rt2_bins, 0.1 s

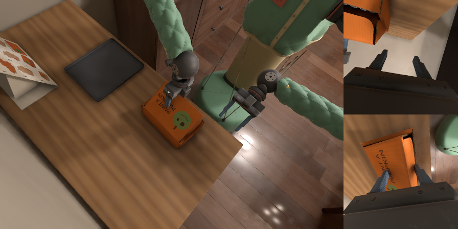R 706 -92 130, 6 -1 -100, -100 7 -6, 69. L 649 132 174, 91 -6 -41, 6 100 -1, 70. Base. Camera 1078 120 866, -38 -21 -90, -67 74 11

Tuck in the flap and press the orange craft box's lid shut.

0 127 128 128 127 128 128 102 128 128 128 128 128 128 94 128 128 128
